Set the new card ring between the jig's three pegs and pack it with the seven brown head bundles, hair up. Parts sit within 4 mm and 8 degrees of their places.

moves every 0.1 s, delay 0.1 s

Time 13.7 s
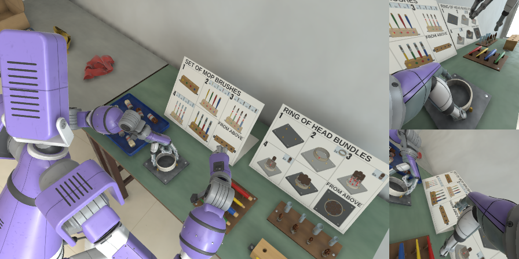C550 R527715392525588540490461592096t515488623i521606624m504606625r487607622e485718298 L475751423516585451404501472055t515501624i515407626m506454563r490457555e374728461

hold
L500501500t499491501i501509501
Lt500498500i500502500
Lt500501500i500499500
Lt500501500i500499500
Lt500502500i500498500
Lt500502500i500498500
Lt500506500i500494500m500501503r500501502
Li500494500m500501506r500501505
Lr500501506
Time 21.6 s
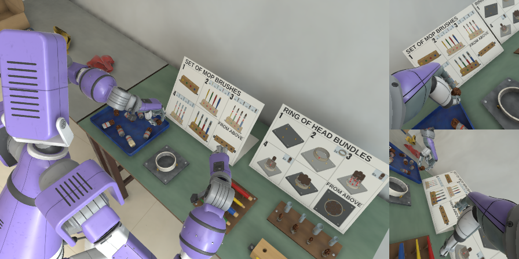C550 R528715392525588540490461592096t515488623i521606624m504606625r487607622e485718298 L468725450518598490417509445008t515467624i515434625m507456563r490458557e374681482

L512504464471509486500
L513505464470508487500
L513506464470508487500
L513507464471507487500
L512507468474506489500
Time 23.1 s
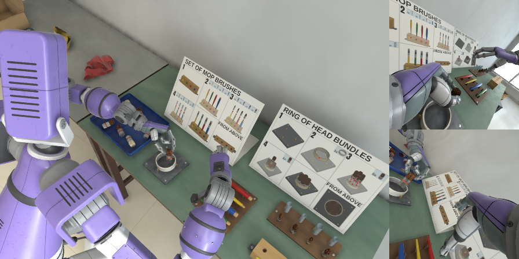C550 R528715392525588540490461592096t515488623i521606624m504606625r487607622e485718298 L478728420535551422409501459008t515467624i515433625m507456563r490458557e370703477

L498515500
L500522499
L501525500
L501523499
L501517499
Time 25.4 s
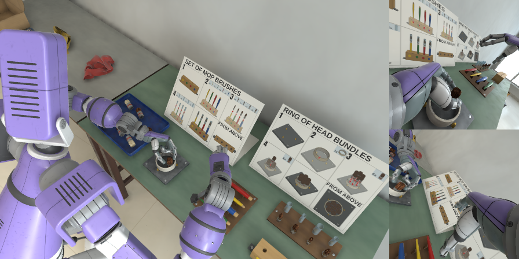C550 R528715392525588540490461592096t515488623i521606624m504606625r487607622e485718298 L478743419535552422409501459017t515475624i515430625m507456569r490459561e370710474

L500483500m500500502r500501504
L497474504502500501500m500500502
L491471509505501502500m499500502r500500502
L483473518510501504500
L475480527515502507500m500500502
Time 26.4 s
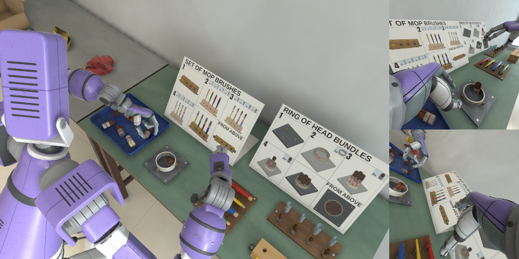C550 R528715392525588540490461591096t515488623i521606624m504606625r487607622e485718298 L455729445518587454406501465018t515476624i515430625m506457574r490460566e351683481

L456504546528504510500
L456506545527504510500
L456508545527504510500e469490490
L456510546528503510500e468491489
L457513545527503509500
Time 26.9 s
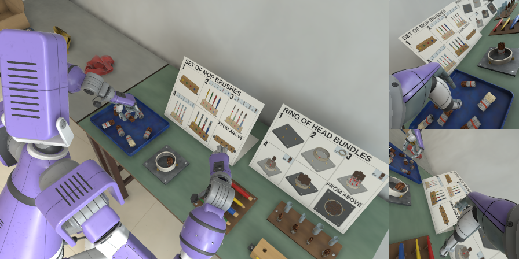C550 R528715392525588540490461592096t515488623i521606624m504606625r487607622e485718298 L431733471501600501404501472018t515476624i515430625m506457574r490460566e334677477

L459515542525503508500
L464515537522503507500
L471513529518503506500
L480510520513502504500
L488506512508501502500
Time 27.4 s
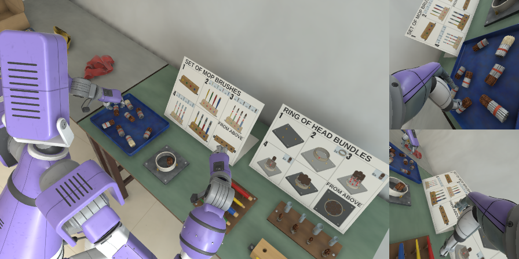C550 R528715392525588540490461592096t515488623i521606624m504606625r487607622e485718298 L415739489491593535403500476018t515476624i515430625m506457574r490460566e322678471

L495503505504500501500
L499501501
hold
hold
L500511499500501500500t500503500i500498500
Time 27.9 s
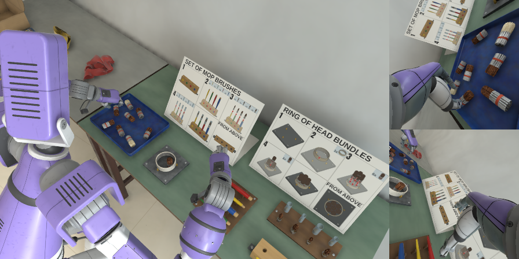C550 R528715392525588540490461592096t515488623i521606624m504606625r487607622e485718298 L413740491490591540403500477018t515476624i515430625m506457574r490460566e320679470

L500521499
L500526499
L500522500
L500516500
L500512499
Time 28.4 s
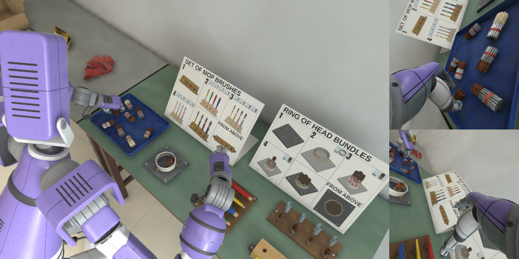C550 R528715392525588540490461592096t515488623i521606624m504606625r487607622e485718298 L413751491491591540403500478022t515479624i515428625m506457574r490460566e322681471

hold
L500502500
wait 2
Lt501495500i500505500
hold
Lt500496500
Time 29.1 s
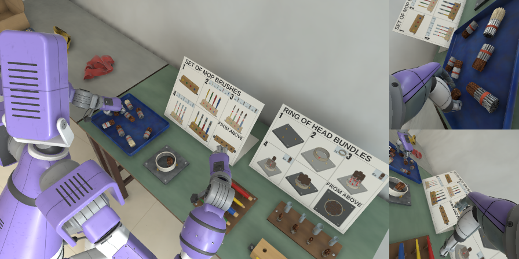C550 R528715392525588540490461592096t515488623i521606624m504606625r487607622e485718298 L413752491491591540403500478020t515478624i515429625m506457574r490460566e323682471

Lt500497500i500505500
Lt500497500
Lt500497500i500505500
Lt500497500i500505500
Lt499500500i500502499
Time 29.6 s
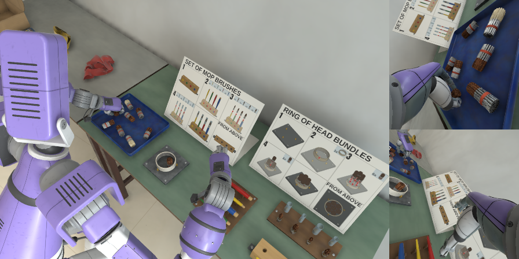C550 R528715392525588540490461592096t515488623i521606624m504606625r487607622e485718298 L413752491491591540403500478011t515472624i515436626m506457574r490460566e323682471

Lt500495499i501506498m500500499r500500499
Lt501489497i502511496m500500497r500500497
Lt502485496i502513496
Lm500500497r500500497
L500492500m500500497r500500497
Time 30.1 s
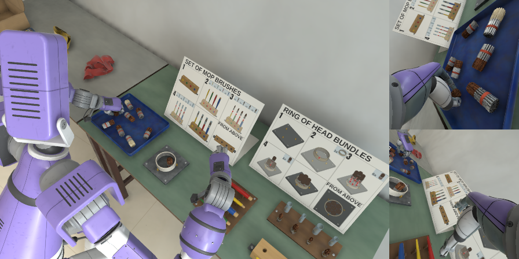C550 R528715392525588540490461592096t515488623i521606624m504606625r487607622e485718298 L413752491491591540403500478009t515471624i516438625m506456571r490460563e323682471

L500478500m500500497
L503464498498500499500m500500497r500500497
L509457492494500499500
L517457485488500498500m500500497r500499497e507488505
L527461477482500496500e515489510
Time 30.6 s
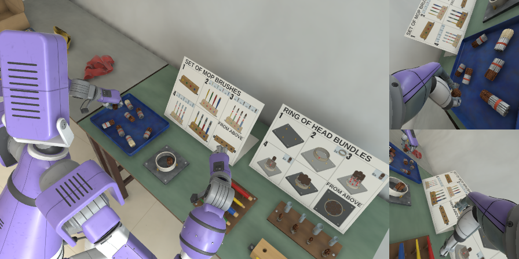C550 R527715392525588540490461592096t515488623i521606624m504606625r487607622e485718298 L416735487493595532403500478009t515471624i516437625m506456567r490459559e322678471

L535468470477499494500m500500497r500499498e524490514
L541479464473499494500
L544487462471499493500m500499498r500499499
L544496461470499492500
L544500461469499492500
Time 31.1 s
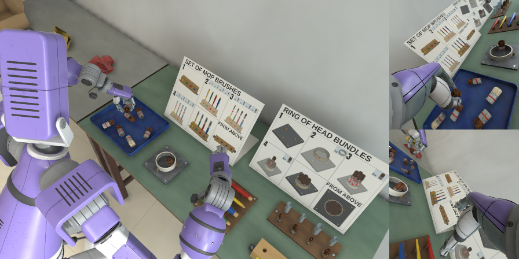C550 R528715392525588540490461592096t515488623i521606624m504606625r487607622e485718298 L437725467503599485403500476010t515471624i516437625m506455564r490458557e337676478

L544503460469499492500e534510510
L544504460470498492500
L545505460470498491500
L544505460470498491500
L545506459470498491500
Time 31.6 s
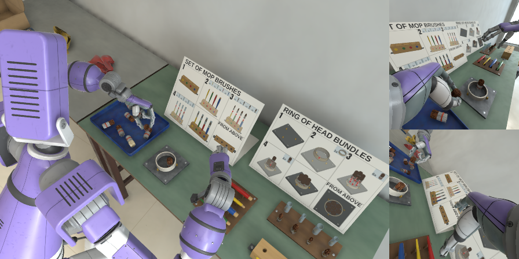C550 R528715392525588540490461592096t515488623i521606624m504606625r487607622e485718298 L461726444516576437403499474010t515471624i516437625m506455563r490458557e355685482

L541507462473499492500e535535495
L537507466475499492500e530536492
L529506473480498494500e524534490
L520506480486498496500e516529490
L512504489492499497500e509518493
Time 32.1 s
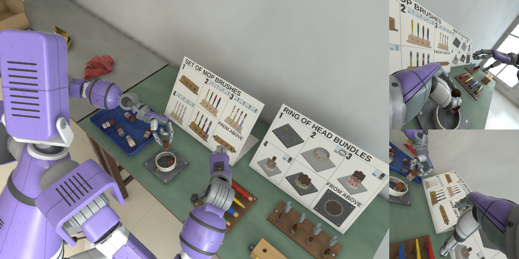C550 R528715392525588540490461592096t515488623i521606624m504606625r487607622e485718298 L478727427524543413404499473010t515471624i516437625m506455563r490458557e370702478

L505502496e502507497
hold
hold
hold
hold
L501510500
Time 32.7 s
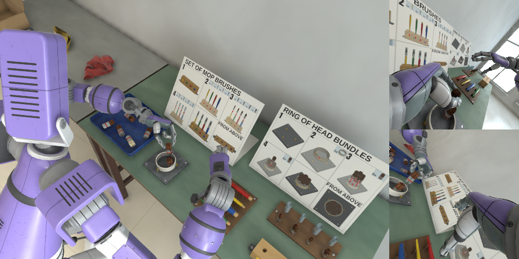C550 R528715392525588540490461592096t515488623i521606624m504606625r487607622e485718298 L479727426525540412404500472010t515471624i516437625m506455563r490458557e371704477

L501519501501500501500
L501525501
L501525500
L502523499
L503518498e501518490
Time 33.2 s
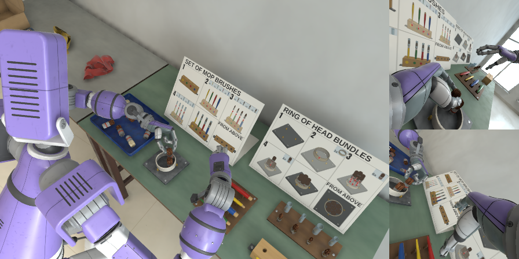C550 R528715392525588540490461592096t515488623i521606624m504606625r487607622e485718298 L480739426525541412404499473010t515471624i516437625m506455563r490458557e372711474

L503512497
L503509498
L502506499
hold
L500501500
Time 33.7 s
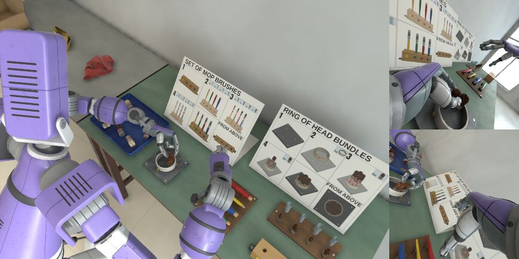C550 R528715392525588540490461592096t515488623i521606624m504606625r487607622e485718298 L481743425525541412404499473010t515471624i516437625m506455563r490458557e372715471

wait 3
Lt501493498i501506498
Lt499500500i500501500
Lt500501500i500499500
Lt500502500i500499500
Lt500502500i500498500
Lt500503500i500497500
Li500497500
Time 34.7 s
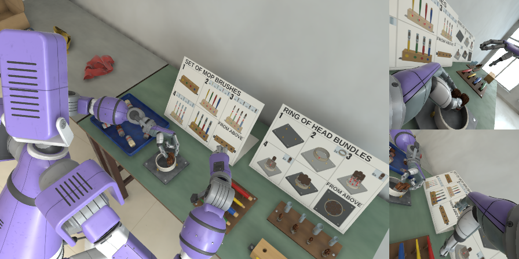C550 R528715392525588540490461592096t515488623i521606624m504606625r487607622e485718298 L481743425525541412404499472014t515474624i516435625m506455563r490458557e373715471

Li500497500m500501504r500501504
Li500497500m500501507r500502506
Lm500501507r500502506
L500494500m500500506r500501505
L500483500i499500500m500501503
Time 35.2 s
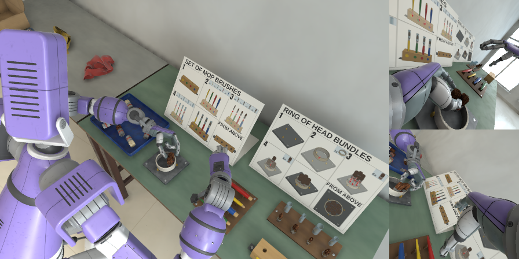C550 R528715392525588540490461592096t515488623i521606624m504606625r487607622e485718298 L481743425525541412404499472018t515476624i516430625m506457571r490460563e372715471

L498474503502499501500i499500500m500500502r500500502
L493470507506498501500m500500502
L487473514512496503500r500500501
L480479520517495504500
L474485527523493506500
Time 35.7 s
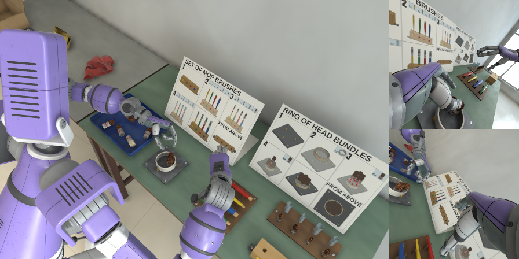C550 R528715392525588540490461592096t515488623i521606624m504606625r487607622e485718298 L476730431527555421405501467018t515476624i515430625m506457574r490460566e368697480

L469493532527491508500
L468497534528489509500
L468500534528488510500
L467501535529488512500
L467503535529488513500
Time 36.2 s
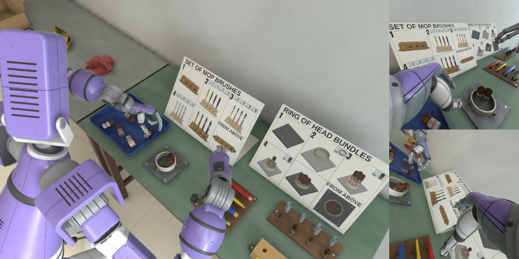C550 R528715392525588540490461592096t515488623i521606624m504606625r487607622e485718298 L460730450527589463413506451018t515476624i515430625m506457574r490460566e354684482

L468505535529488514500e496487500
L469508534527488515500
L470510535527487517500
L469513535527486518500
L472514532524487517500
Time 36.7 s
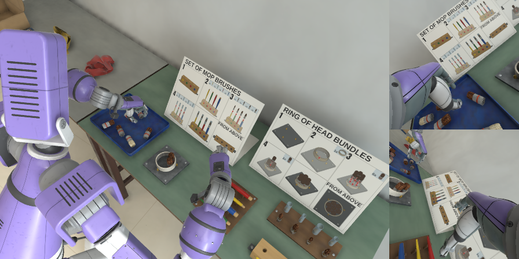C550 R528715392525588540490461592096t515488623i521606624m504606625r487607622e485718298 L445733468508599509422512438018t515476624i515430625m506457574r490460566e353680482

L475515528521488516500
L480515523517490514500
L486512515511493511500
L491508509507496507500
L496504504
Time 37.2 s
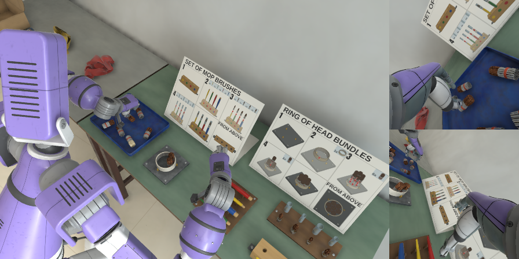C550 R528715392525588540490461592096t515488623i521606624m504606625r487607622e485718298 L433739481483591537431515429018t515476624i515430625m506457574r490460566e359683482

hold
hold
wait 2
L500512499t500503500i500498500
L500523499
L500527500
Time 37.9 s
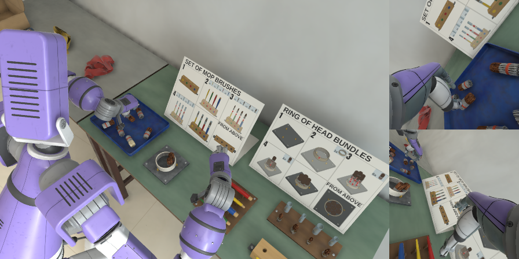C550 R528715392525588540490461592096t515488623i521606624m504606625r487607622e485718298 L432743481481590539431516429019t515477624i515429625m506457574r490460566e361685482

L501522500500500500500
L500517499e504506499
L500511500e503502500
L500506500
hold
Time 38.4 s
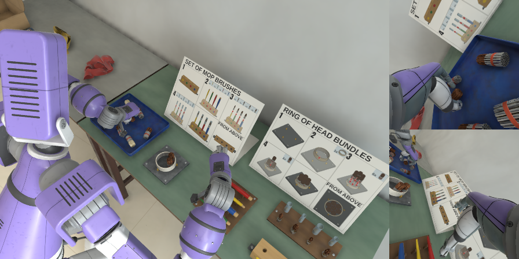C550 R528715392525588540490461592096t515488623i521606624m504606625r487607622e485718298 L433752481481590539431516429021t515479624i515428625m506457574r490460566e362688482

hold
hold
Lt500495500i500505500
hold
Li500505500
Lt500497500i500505500
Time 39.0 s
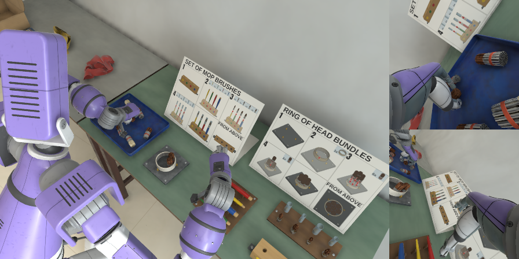C550 R528715392525588540490461592096t515488623i521606624m504606625r487607622e485718298 L433752481481590539431516429015t515475624i515432625m506457574r490460566e362688482

Lt500497500i500505500
Li500505500
Lt500497500i500506500
Li500504499
Lt501492498i502509497m500500498r500500498
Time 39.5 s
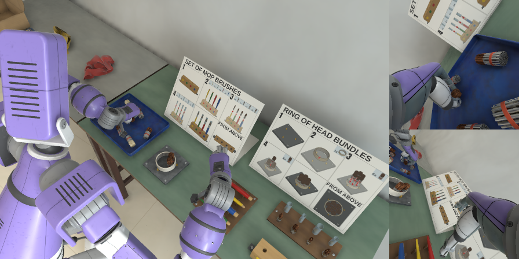C550 R528715392525588540490461592096t515488623i521606624m504606625r487607622e485718298 L433752481481590539431516429011t515473624i515437626m506457574r490460566e362688482

Lt501487496i502513495m500500497r500500497
L500492500t501486496m500500497
L500478500t501485496i502513496m500500497r500500497
L502464498498500499500m500500497r500500497
L505457494495501496500m500500497
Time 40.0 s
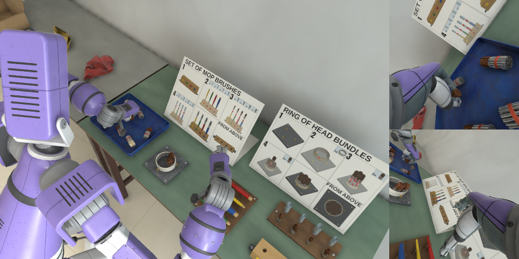C550 R528715392525588540490461592096t515488623i521606624m504606625r487607622e485718298 L433746481481590539431516429009t515472624i515438625m507457571r490460562e362687482

L510456488491503492500i502514496m500500497r500499497
L515461481487504489500
L520468475482505486500m500500497r500499497
L523478471478506483500
L525488469476506481500m500500497r500499498
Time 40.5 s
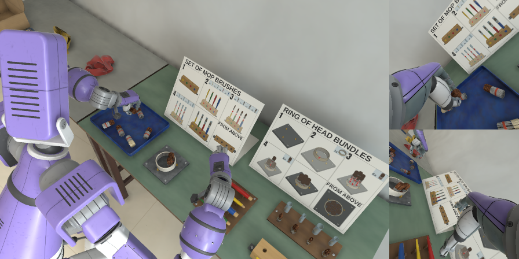C550 R528715392525588540490461592096t515488623i521606624m504606625r487607622e485718298 L442727470503599514429512431009t515472624i515438626m507456566r490459557e356678483

L526496468475505480500e489507498
L526501468475505481500e492511498
L526503468475505481500m500499499r500499499e493515498
L526504468474505481500
L527505467474504480500
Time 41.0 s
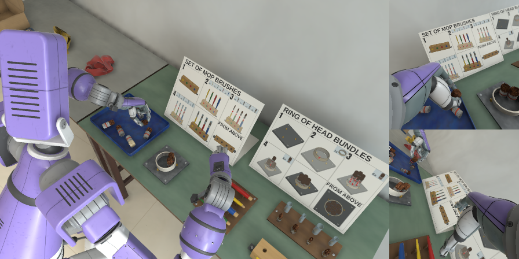C550 R528715392525588540490461592096t515488623i521606624m504606625r487607622e485718298 L455725453532591474426507433010t515472624i515438626m507456564r490457556e353682482

L527506467474504481500
L527507467474504481500
L526507468475503482500
L523508472478502485500
L518507478483501489500
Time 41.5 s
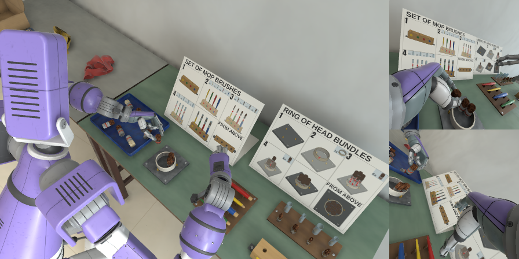C550 R528715392525588540490461592096t515488623i521606624m504606625r487607622e485718298 L470727434554554435423501437010t515472624i515438626m507455563r490457555e356701478

L512505484488501492500
L507503490492500494500e502522490
Le500513493
hold
hold
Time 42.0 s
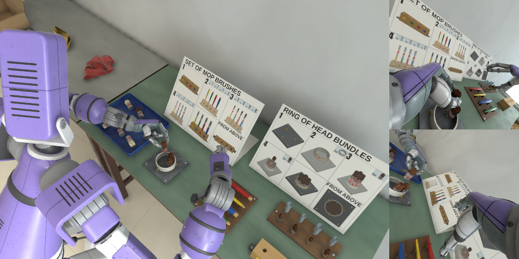C550 R528715392525588540490461592096t515488623i521606624m504606625r487607622e485718298 L474728429557540429422500437010t515472624i515438626m507455563r490457555e357710474

hold
hold
L501509500501500501500e500507496
L502518500501500502500e500514493
L501525500e498518490
L500525500e497519488
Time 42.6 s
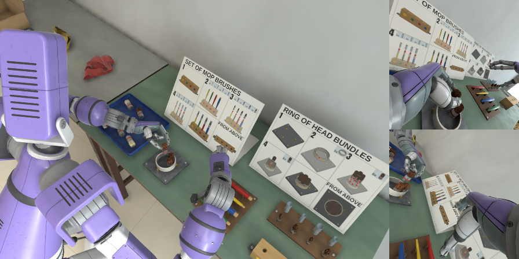C550 R528715392525588540490461592096t515488623i521606624m504606625r487607622e485718298 L475734429557542429422499437010t515472624i515438626m507455563r490457555e357715472

L501523501e497517488
L503517502t502485496m500499499e500515490
L504512502e501511493
L504508502e502508495
L502505501e501506495
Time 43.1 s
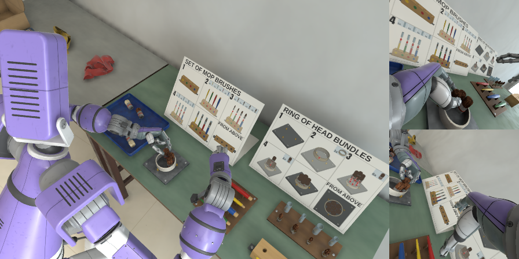C550 R528715392525588540490461592096t515488623i521606624m504606625r487607622e485718298 L476742430557542429422499437010t515472624i515438626m507455562r490457555e357721468

L501504500e500505496
Le500503498
hold
hold
hold
Lt501493498i501507498
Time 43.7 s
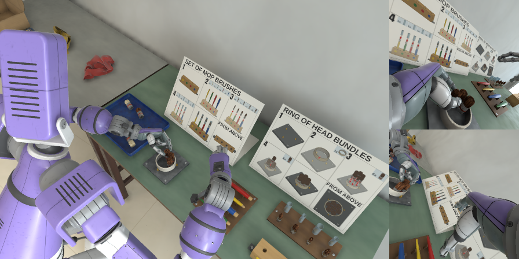C550 R528715392525588540490461592096t515488623i521606624m504606625r487607622e485718298 L476743430557542429422499437011t515472624i515438626m507454562r490457555e357723466

Lt499500500i500501500
Lt500501500i500499500
Lt500501500i500498500
Lt500502500i500498500
Lt500502500i500497500
Lt500505500i500494500m500501504r500501504
Lt501503500m500501506r500501505
Lt500501500r500501506
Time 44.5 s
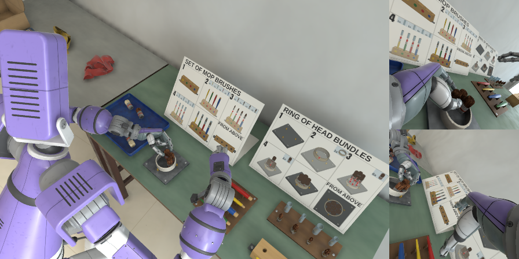C550 R528715392525588540490461592096t515488623i521606624m504606625r487607622e485718298 L476743430557542429422499437018t515477624i515432626m507455565r490458558e357723466

Lm499500506r500501505
L500494500m499500505r500501505
L500483500m500500502r500501504
L498474504501501501500m500500502
L494471511503502502500m500500502
